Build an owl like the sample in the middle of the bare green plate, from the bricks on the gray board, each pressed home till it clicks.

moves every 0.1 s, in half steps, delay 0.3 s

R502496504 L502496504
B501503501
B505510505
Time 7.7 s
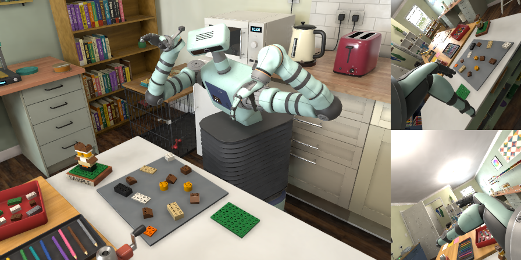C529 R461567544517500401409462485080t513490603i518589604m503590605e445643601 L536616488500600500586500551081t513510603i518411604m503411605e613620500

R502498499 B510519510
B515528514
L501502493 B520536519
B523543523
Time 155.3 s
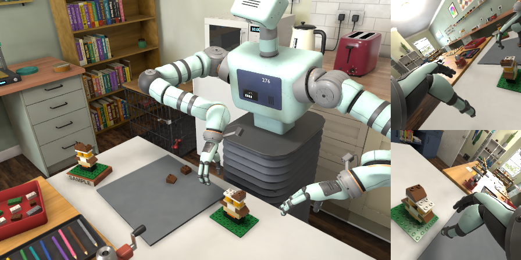C529 R507654450515598487438500422050t513507605i518571606m504571605e454595520 L558637393465591520592530526081t513510603i518411604m503410605e653617430

R430528566498486495500
R432530567498486496500e484492606
R433532565498486496500
R435534562498486495500
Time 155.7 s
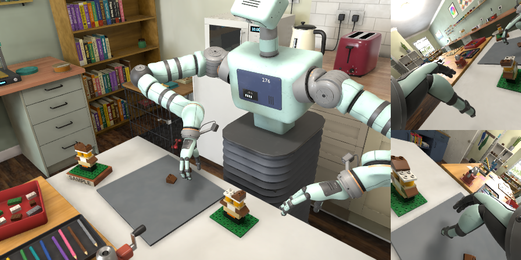C529 R489660467521597487448500415050t513507605i518571606m504571605e443598545 L558637393465591520592530526081t513510603i518411604m503410605e653617430

R445532552498488495500
R461528540499490497500
R477520524499492497500
R489512512
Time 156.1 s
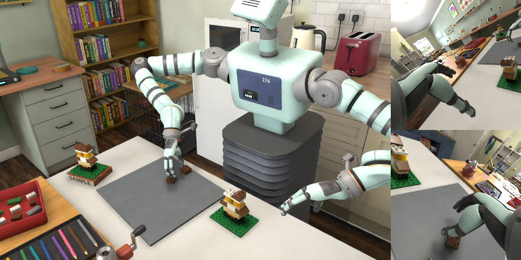C529 R475668481525596488458500409050t513507605i518571606m504571605e441596568 L558637393465591520592530526081t513510603i518411604m503410605e653617430

R495504504500498500500
hold
hold
hold
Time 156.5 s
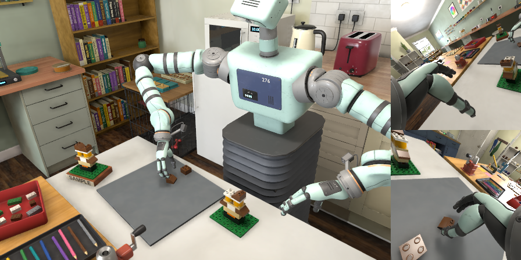C529 R468673487528595489463500407050t513507605i518571606m504571605e441595574 L558637393465591520592530526081t513510603i518411604m503410605e653617430

R502498501
R503498499
R503498499
hold
hold
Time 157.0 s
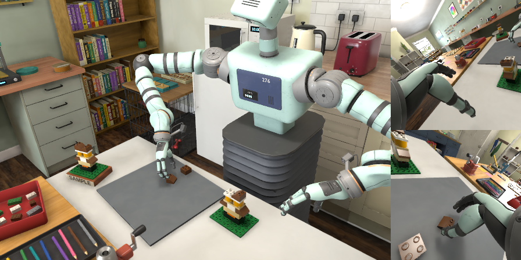C529 R468673487528595489464500407050t513507605i518571606m504571605e441596574 L558637393465591520592530526081t513510603i518411604m503410605e653617430

R502518504t500502500i500498500m500497500
R502538504500502500500t500504500i500495500m500495500
R499534502m500495500
R499522502t499504500i500495500m500495500
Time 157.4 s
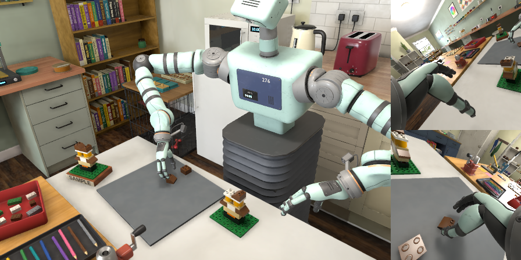C529 R469673487528595489464500407050t513507605i518571606m504571605e441596574 L558637393465591520592530526081t513510603i518411604m503410605e653617430

R501510503t499504500i500495500m500495500
Rt500504500i500494500m500495500
Rt500504500i500494500m500495500
Rt500505500i500494500m500495500
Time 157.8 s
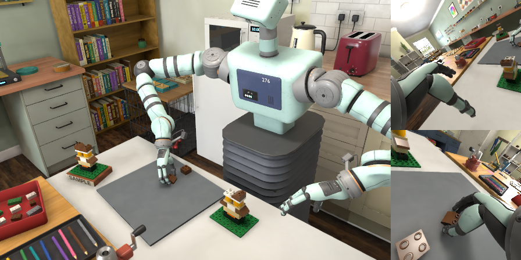C529 R469681487528595489463500407042t513511605i518566606m504565605e441602573 L558637393465591520592530526081t513510603i518411604m503410605e653617430

Rt500505500i500494500m500495500
Rt500502500i500494500m500495500
Rt500504499i500498499m500499499
Rt500508498i500496498m500499499
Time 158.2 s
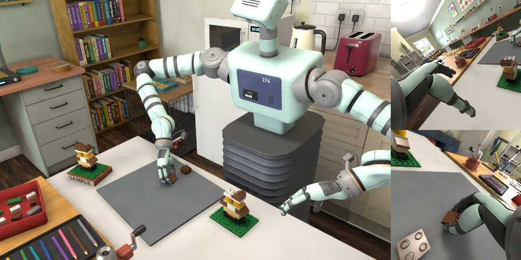C529 R469681487528595489463500407030t513516605i518558606m504559606e442602573 L558637393465591520592530526081t513510603i518411604m503410605e653617430

Rt501514497i500494498m500498499
Ri500493498m500497499
Rm500496499
Ri499492498
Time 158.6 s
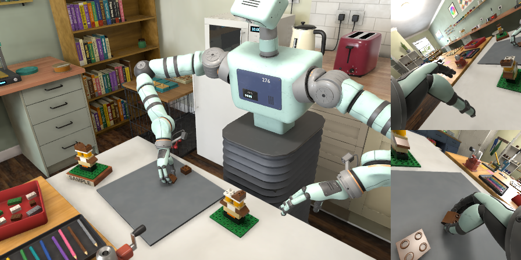C529 R469681487528595489463500407028t513516605i518557605m504558605e442602573 L558637393465591520592530526081t513510603i518411604m503410605e653617430

hold
R499496502
hold
hold
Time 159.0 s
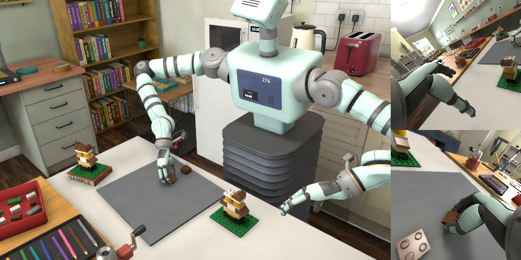C529 R469681487528595489463500407027t513518604i518557605m504558605e442602573 L558637393465591520592530526081t513510603i518411604m503410605e653617430

hold
R504486500
R508474498
R517460487500504500500e496480482
R531452474500508500500
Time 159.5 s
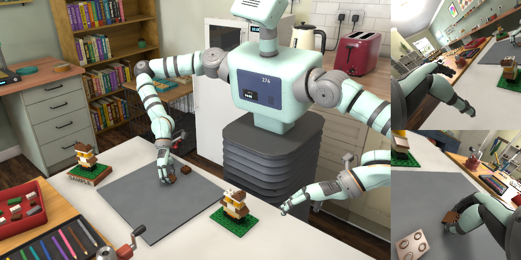C529 R469681487528595489463500407027t513518604i517557605m503558605e442602573 L558637393465591520592530526081t513510603i518411604m503410605e653617430

R546448459500510500500
R557444448500514500500
R564448444500516500500
R568454442498516499500e508506408
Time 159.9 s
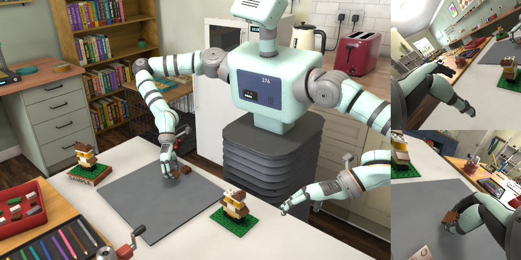C529 R474672482527595488459500409027t513518604i517557605m503558605e441599570 L558637393465591520592530526081t513510603i518411604m503410605e653617430

R570458438498516499500e515502396
R570462438500516500500e525500392
R570464438500516500500
R571466437499516502500
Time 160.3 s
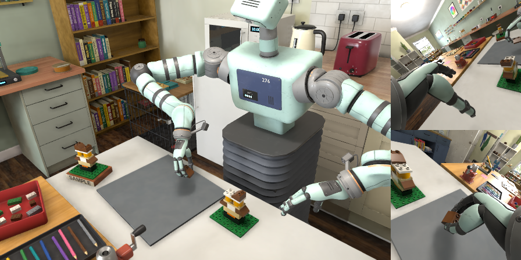C529 R488661469526595484448500414027t513518604i517557605m503558605e441600554 L558637393465591520592530526081t513510603i518411604m503410605e653617430

R571474437499516502500
R571478437498516499500
R565486443498514499500e562494415
R554494453499512502500
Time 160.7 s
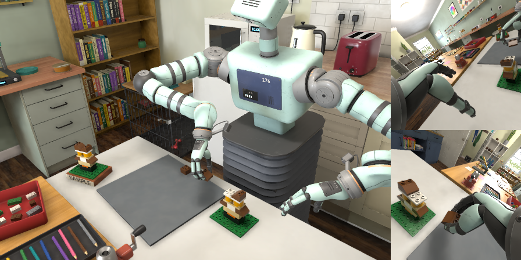C529 R501655456524595482439500420027t513518604i517557605m503558605e449599530 L558637393465591520592530526081t513510603i518411604m503410605e653617430

R539504467497510501500
R524510482498506499500
R510510494
R502506501
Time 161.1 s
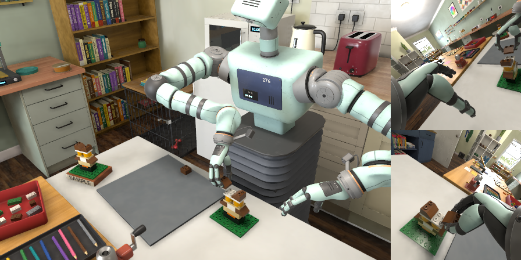C529 R517653441521596479430500428027t513518604i517557605m503558605e462598511 L558637393465591520592530526081t513510603i518411604m503410605e653616430

hold
hold
hold
hold
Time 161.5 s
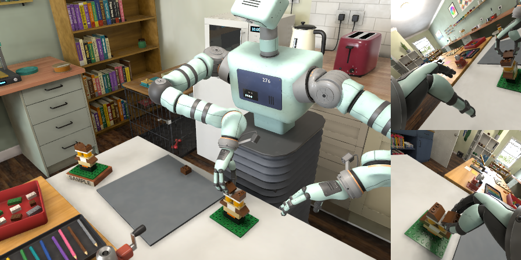C529 R519655440521595479429500430027t513518604i517557605m503558605e466601507 L558637393465591520592530526081t513510603i518411604m503410605e653616430

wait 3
R503500499502502504500
R506502497503502506500
R505500498
R502500501
hold
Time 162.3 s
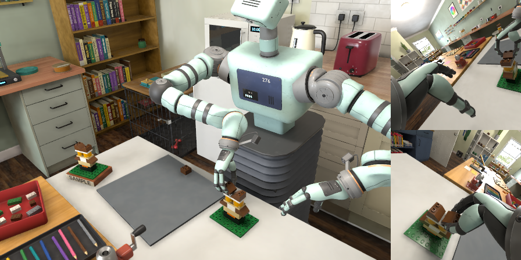C529 R519656439520596479429500430027t513518604i517557605m503558605e466601507 L558637393465591520592530526081t513510603i518411604m503410605e653616430

R500502504
hold
hold
R499500502t500514497i500490498m500494498
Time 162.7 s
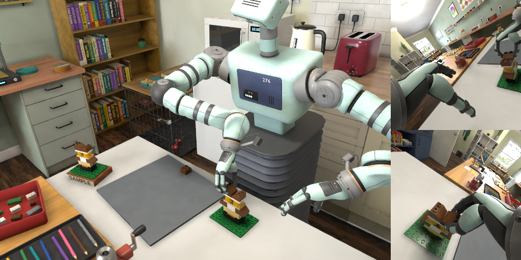C529 R520657439518596480428499430027t513518604i517557605m503558605e468601506 L558637393465591520592530526081t513510603i518411604m503410605e653616430

R499504502500498500500t501522494i500485496m500492497
R501508503t502527491i500483494m500491496
R501512503t502528491i500482494m500491496
R501512503
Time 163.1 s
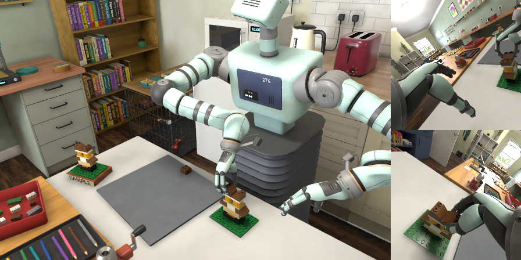C529 R520657439518596480429499430027t513518604i517557605m503557605e468601506 L558637393465591520592530526081t513510603i518411604m503410605e653616430

R501510503
R501512503
hold
hold
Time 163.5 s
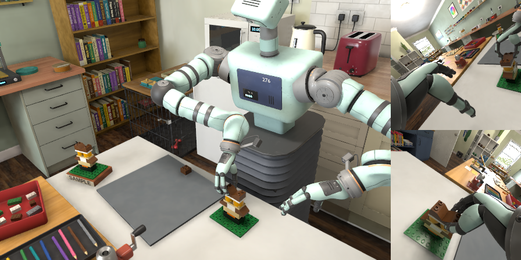C529 R519658439518596480429499430025t513518604i519556605m503557604e468602506 L558637393465591520592530526081t513510603i518411604m503410605e653616430

R501504503t501514497i499491498m500496499
R500498504500500500500t499500500i500499500m500499500
R501496503t500499500i500501500m500501500
Rt500499500i500501500m500501500
R500496504t500499500i500502500m500502500
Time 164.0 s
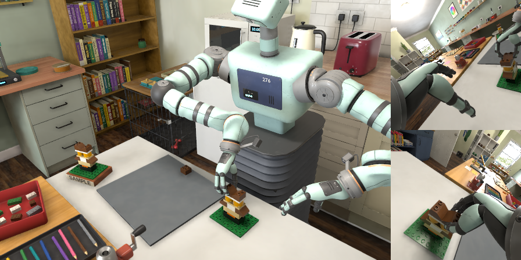C529 R519658439519596480429499430026t514518604i519556605m503557604e467602506 L558637393465591520592530526081t513510603i518411604m503410605e653617430

R500494504t500498500i500503500m500503500
R500484504t500492500i500511500m500509500
R496472507t499488500i499515500m500514501
R489460515t499485500i499517500m500517501
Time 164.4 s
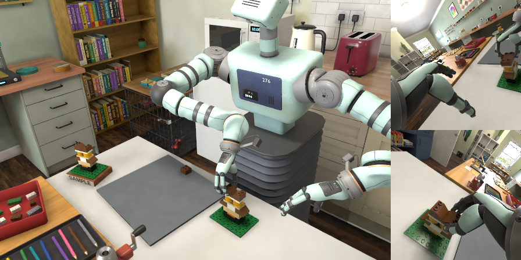C529 R519658439519596480429499430030t514516605i519558606m503559605e467602506 L558637393465591520592530526081t513510603i518411604m503410605e653616430

R484450523t500488500i499513500m500514500
R478448531t500493500
R476452535
R475454536
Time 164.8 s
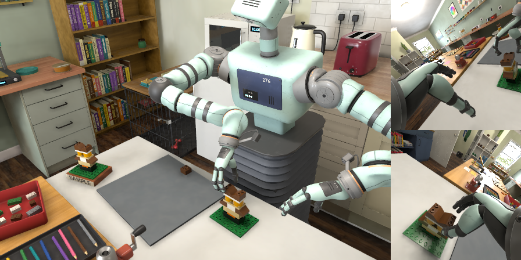C529 R519654440519596480429499430050t513507605i518570606m503570605e465598507 L558637393465591520592530526081t513510603i518411604m503410605e653616430

R472458537
R474464534
R479470529
R489482519
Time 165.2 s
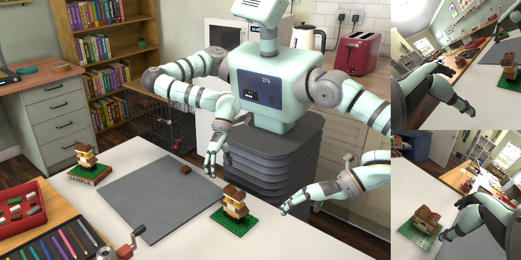C529 R513642447519596479429499430070t513498605i518581606m503581605e459591513 L558637393465591520592530526081t513510603i518411604m503410605e653617430

hold
hold
hold
hold
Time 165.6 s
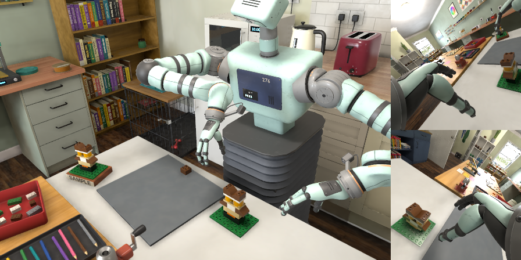C529 R509636453519596479429499430070t513498605i518581606m503581605e455586519 L558637393465591520592530526081t513510603i518411604m503410605e653617430

hold
hold
hold
hold
